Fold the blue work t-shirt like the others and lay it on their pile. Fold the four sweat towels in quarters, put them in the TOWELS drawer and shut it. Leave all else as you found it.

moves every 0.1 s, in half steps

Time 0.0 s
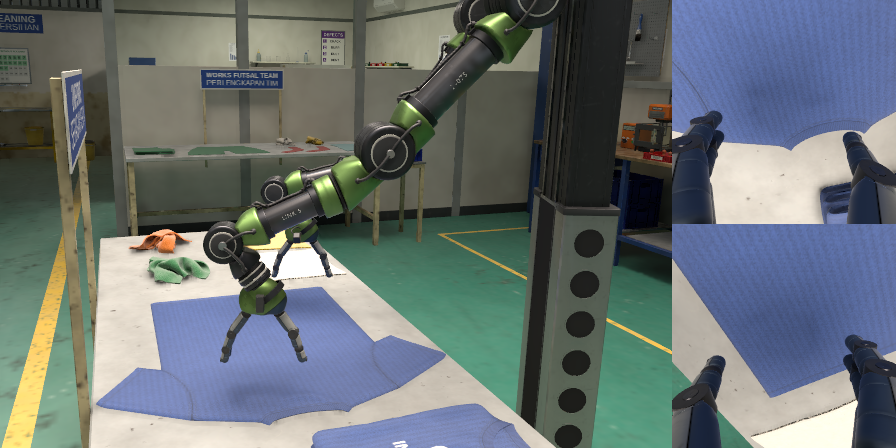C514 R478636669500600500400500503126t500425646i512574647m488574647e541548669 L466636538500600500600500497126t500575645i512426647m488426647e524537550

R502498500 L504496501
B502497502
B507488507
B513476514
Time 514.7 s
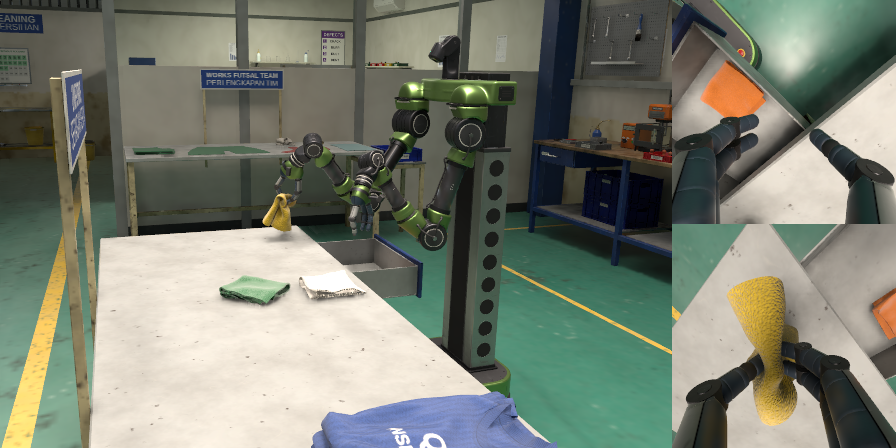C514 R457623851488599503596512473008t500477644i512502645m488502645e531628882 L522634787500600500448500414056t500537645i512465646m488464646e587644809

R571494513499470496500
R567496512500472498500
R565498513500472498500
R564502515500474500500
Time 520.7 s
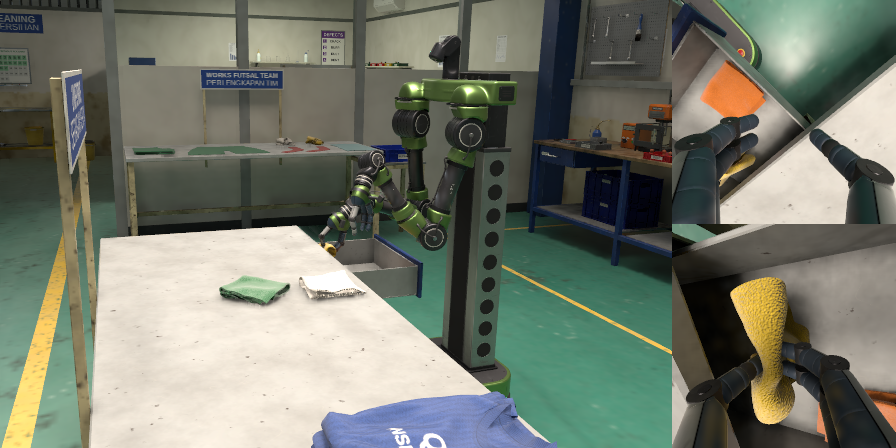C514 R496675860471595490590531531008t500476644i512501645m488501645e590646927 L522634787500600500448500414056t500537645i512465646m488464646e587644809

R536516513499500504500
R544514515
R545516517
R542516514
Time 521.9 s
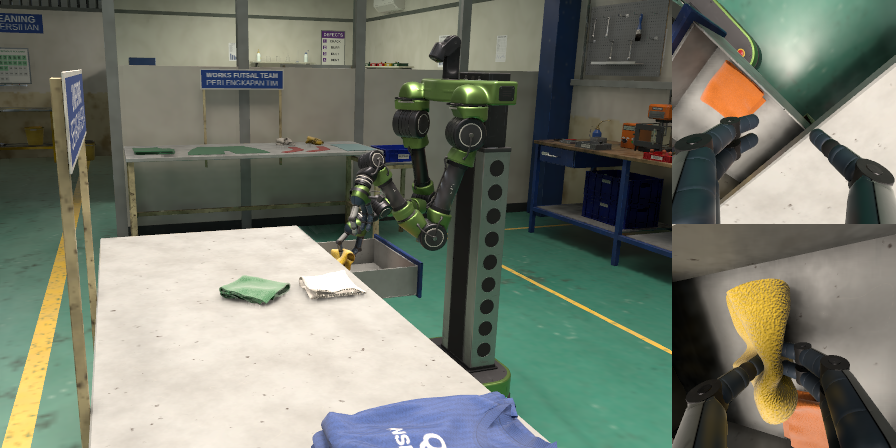C514 R513682866472596490590530531008t500476644i512501645m488501645e600641943 L522634787500600500448500414056t500537645i512465646m488464646e587644809

hold
hold
hold
R502498500
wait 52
R512502503502500499500
R521508507503500497500
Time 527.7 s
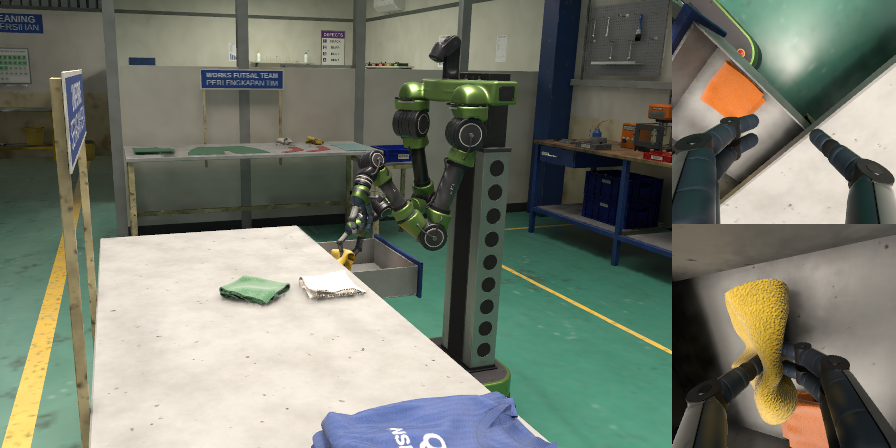C514 R514682866473596491591529531008t500476644i512501645m488501645e600641943 L522634787500600500448500414056t500537645i512465646m488464646e587644809

R531514509503500495500
R534518512501500494500
R534522512502498492500
R534524512502498492500
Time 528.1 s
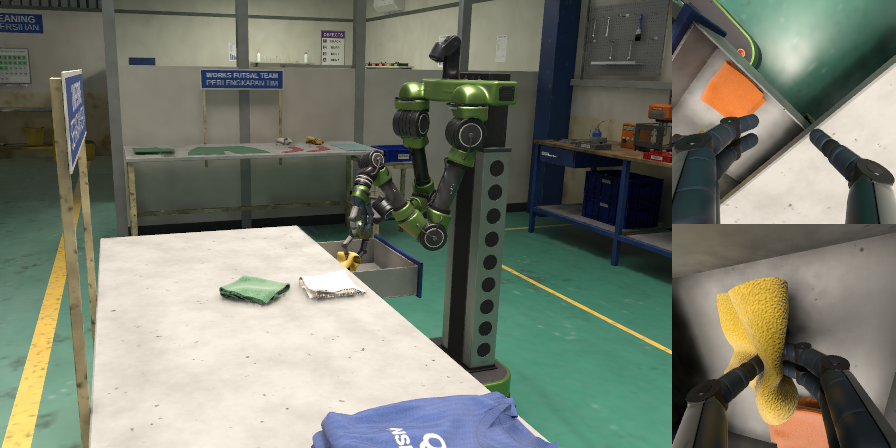C514 R520685868476597492592525531008t500476644i512501645m488501645e600640947 L522634787500600500448500414056t500537645i512465646m488464646e587644809

R531526509502500492500
R529528509502500492500
R527532508504500493500
R523534508504500493500
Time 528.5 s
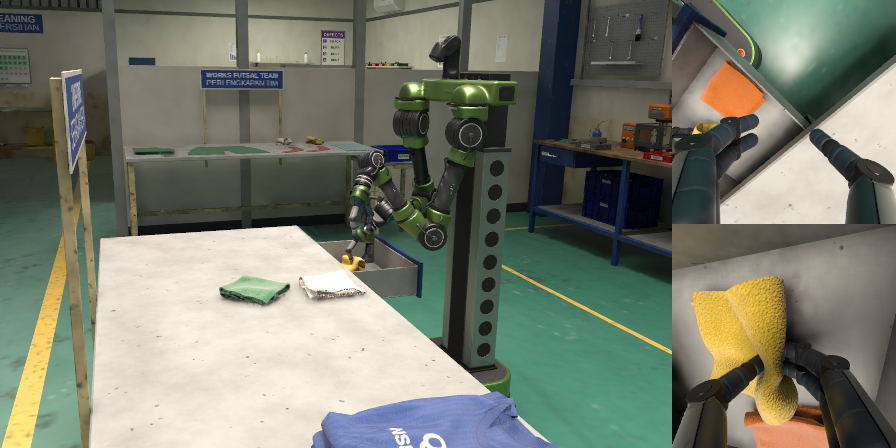C514 R525691869481598494593520532008t500476644i512501645m488501645e601639949 L522634787500600500448500414056t500537645i512465646m488464646e587644809

R519532507
R515528506501500496500
R511518505
hold
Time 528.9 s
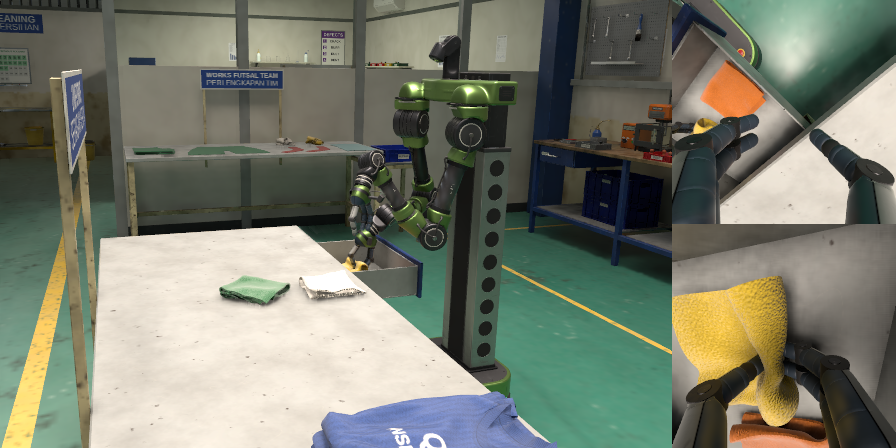C514 R527695870483598494593518532008t500477644i512501645m488502645e601638951 L522634787500600500448500414056t500537645i512465646m488464646e587644809

R504504501
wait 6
Rm500483490
R504500501t500519493i500491494m500491494
R506500501t500504499i500511500m500511500
Rt500492501i500528501m500527501
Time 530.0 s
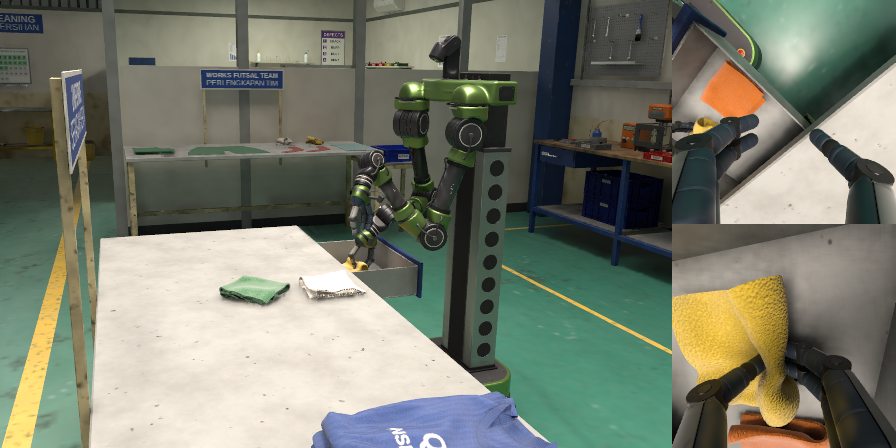C514 R527695870483598494593518532010t500477644i512504645m488505646e601638951 L522634787500600500448500414056t500537645i512465646m488464646e587644809

R506500501t500488502m500525501
R506500501500500498500t500486502i500527500m500527500
R506500501t500489501i500513500m500513500
R505500503t500492501i500505500m500505500
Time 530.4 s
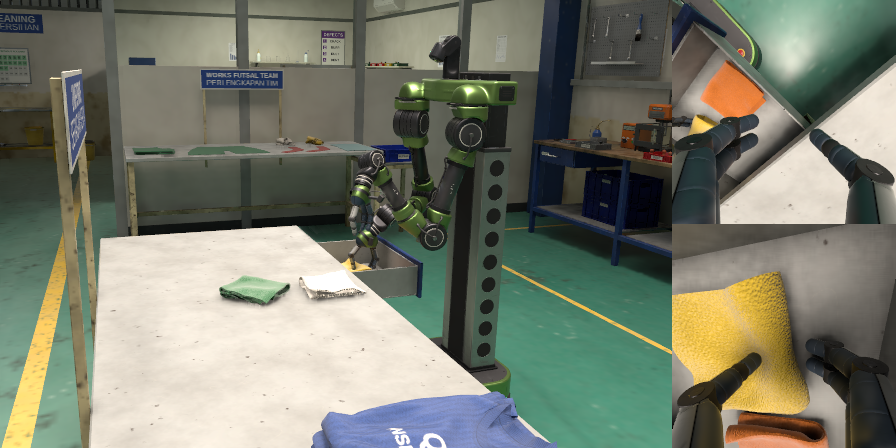C514 R528695871484598494593517532052t500465645i512534646m488534647e600638952 L522634787500600500448500414056t500537645i512465646m488464646e587644809

R505500503
R506500501
R506500501t500499500
R506500501t500501500
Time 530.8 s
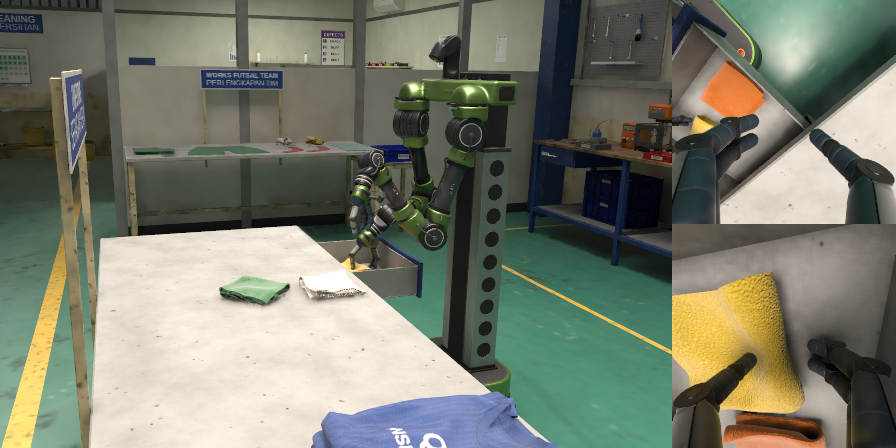C514 R529695871484598494593517532056t500461646i512533646m488533647e600637952 L522634787500600500448500414056t500537645i512465646m488464646e587644809

Rt500502500
Rt500504500
hold
Rt500505499
hold
Rt500504499
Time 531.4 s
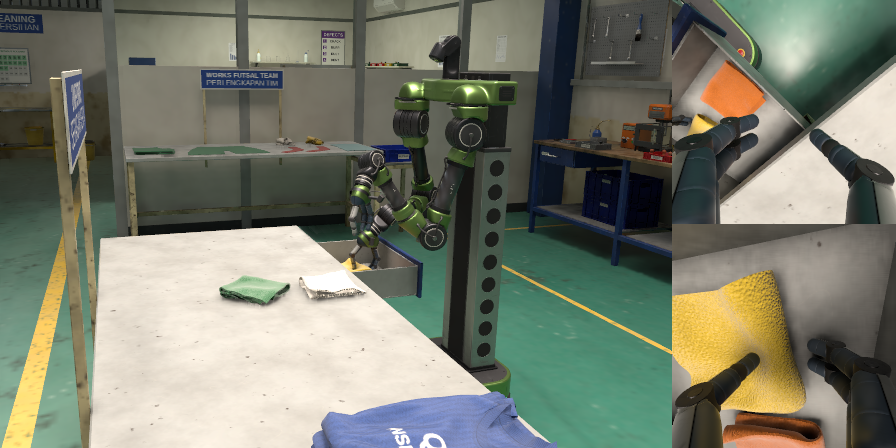C514 R529695871484599494593517532051t500465645i512533646m488533647e600637953 L522634787500600500448500414056t500537645i512465646m488464646e587644809

Rt500503500
Rt500503500
R502498500 Lt500495500i500505500m500505500
R502494500 L500498498
R502490500 L501498496500498500500
R502486500500500498500t500501500 L499498496t500497500
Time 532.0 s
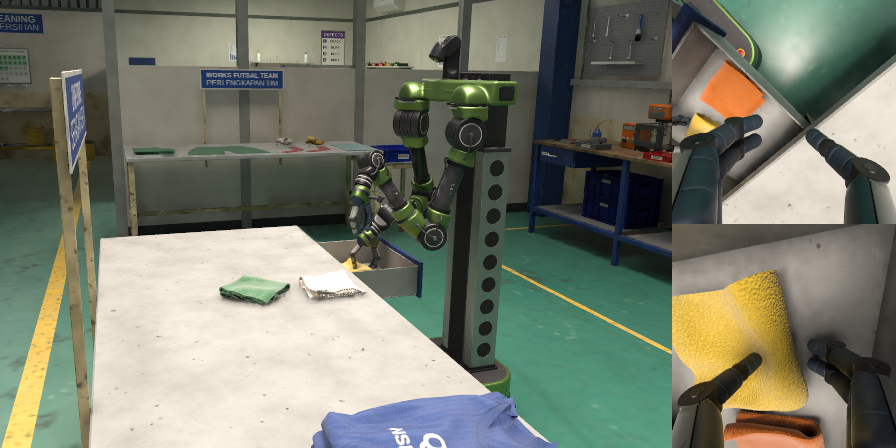C514 R529694871484599495593517532049t500467645i512533646m488533647e600637953 L522634787500600500449500414047t500532645i512469646m488469646e587644808

R500484500 L499500494500496500500t500491498i500507499m500507499
R500480500501500496500 L498500491t500497500i500502500m500502500
R500476500t500499500 L498500489500496502500t500501500i500500501
R500474498501500496500 L497498485500496502500t500504501m500498501
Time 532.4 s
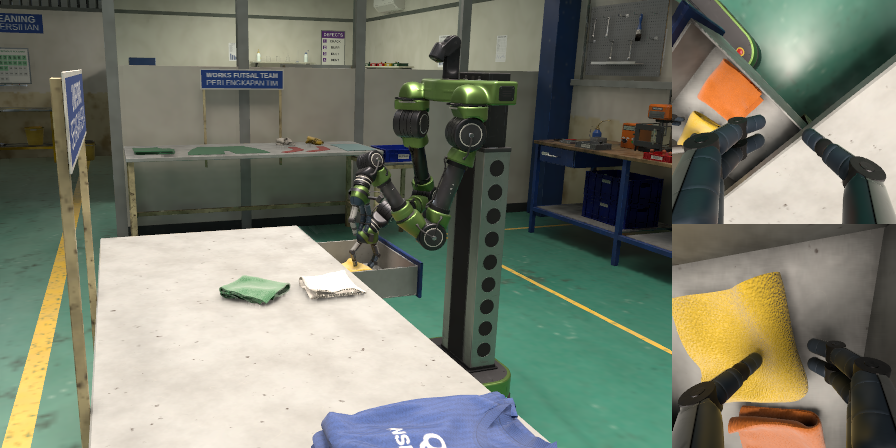C514 R529691871486599495594515532049t500467645i512533646m488533647e601638952 L521634785500600500451500413041t500529645i512471647m488471646e586644808

R500470498t500498500 L496498483500494500500
R500468500503500497500 L495498478500494500500i500499500
R500462500503500497500 L493500476500494500500
R500460500503500495500 L492500473500494500500
